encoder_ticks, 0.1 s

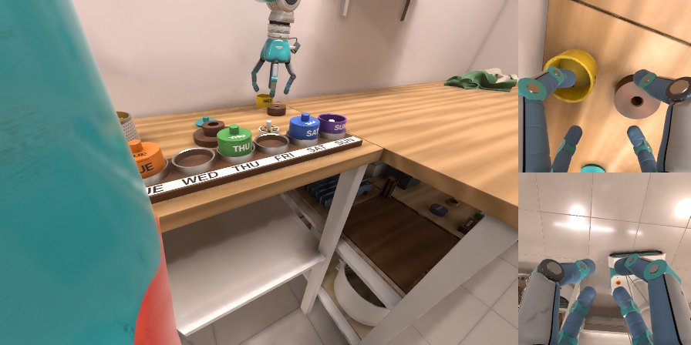R joints 47 128 -74 109 117 -62 -142, 241 -622 103, 0 1 -100, -65 76 0, 30, tips 0 -22 123, 22 0 123, 0 21 123, -22 0 123. L joints 79 73 -86 64 -83 81 -30, 526 544 65, -2 12 -99, 80 -59 -9, 76, tips 0 45 123, 45 0 123, 0 -44 123, -45 0 123. Torso joints 424. Base. Head 54 34. Camera 129 71 174, 49 66 -56, 80 -59 0
2584,3509,1204,3287,3374,1343,437,30,0,-22,123,22,0,123,0,21,123,-22,0,123,2945,2876,1070,2773,1104,2967,1706,76,0,45,123,45,0,123,0,-44,123,-45,0,123,424,0,0,2048,2658,2439

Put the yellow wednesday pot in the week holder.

2584,3508,1204,3287,3374,1343,437,30,0,-22,123,23,0,123,0,21,123,-22,0,123,2931,2877,1078,2733,1100,2949,1558,76,0,44,124,45,0,123,0,-45,123,-45,0,123,424,0,0,2048,2658,2439
